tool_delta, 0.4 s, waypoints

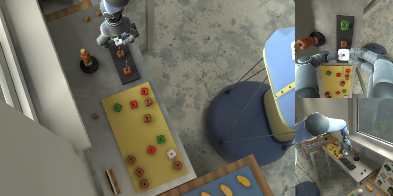R -113 1192 582, 0 100 1, 94 0 35, 28, tips 0 -26 158, 15 25 160, -15 24 160. Base. Camera 1342, 0 96 28, 100 0 0

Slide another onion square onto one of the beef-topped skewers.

R500501553501500500485t500501499i500497499m500498499 B500500500
